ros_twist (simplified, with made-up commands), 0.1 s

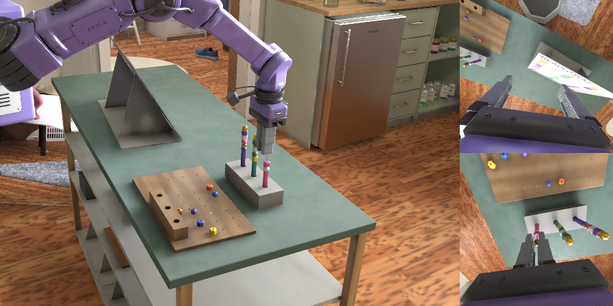R 609 -412 156, -1 0 -100, 23 97 0, 12. L 562 43 402, 0 0 -100, 0 100 0, 94. Base. Camera -214 -1241 721, 58 68 -45, 77 -64 4

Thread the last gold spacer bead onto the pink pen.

right_twist: {linear: {x: 0.004, y: 0.005, z: -0.066}, angular: {x: 0.00, y: 0.00, z: 0.00}}
right_gripper: {position: 0.008}
left_twist: {linear: {x: 0.000, y: 0.000, z: 0.000}, angular: {x: 0.00, y: 0.00, z: 0.00}}
left_gripper: {position: 0.094}
cmd_vel: {linear: {x: 0.000, y: 0.000}, angular: {z: 0.00}}
